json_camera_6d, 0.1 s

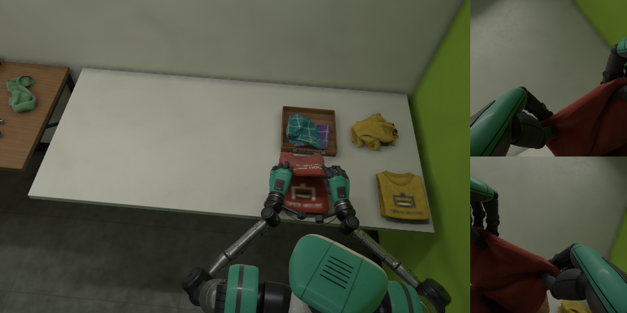R 340 73 1553, -21 -35 91, 3 -93 -35, 0, tips 24 56 119, 21 80 129, 8 60 128, -13 72 121, -27 74 110. L 205 52 1546, 29 -33 90, -10 92 37, 2, tips 16 -37 125, 22 -54 127, 5 -54 127, -13 -47 122, -28 -49 110. Base. Camera 2262, 2 -57 -82
{"right": {"position": [0.340, 0.073, 1.553], "rotation": [-0.976, 0.051, -0.210, 0.027, -0.935, -0.354], "gripper": 0.000, "thumb": [0.024, 0.056, 0.119], "index": [0.021, 0.080, 0.129], "middle": [0.008, 0.060, 0.128], "ring": [-0.013, 0.072, 0.121], "little": [-0.027, 0.074, 0.110]}, "left": {"position": [0.205, 0.052, 1.546], "rotation": [0.951, 0.198, -0.236, -0.102, 0.925, 0.367], "gripper": 0.002, "thumb": [0.016, -0.037, 0.125], "index": [0.022, -0.054, 0.127], "middle": [0.005, -0.054, 0.127], "ring": [-0.013, -0.047, 0.122], "little": [-0.028, -0.049, 0.110]}, "base": [0.000, 0.000, 0.000]}

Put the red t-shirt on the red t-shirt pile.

{"right": {"position": [0.339, 0.093, 1.556], "rotation": [-0.978, 0.058, -0.200, 0.026, -0.918, -0.395], "gripper": 0.000, "thumb": [0.020, 0.077, 0.104], "index": [0.020, 0.078, 0.129], "middle": [0.005, 0.041, 0.118], "ring": [-0.013, 0.072, 0.121], "little": [-0.027, 0.074, 0.110]}, "left": {"position": [0.204, 0.072, 1.548], "rotation": [0.951, 0.205, -0.231, -0.096, 0.908, 0.407], "gripper": 0.000, "thumb": [0.021, -0.080, 0.102], "index": [0.019, -0.026, 0.113], "middle": [0.004, -0.039, 0.118], "ring": [-0.013, -0.047, 0.122], "little": [-0.028, -0.050, 0.110]}, "base": [0.000, 0.000, 0.000]}
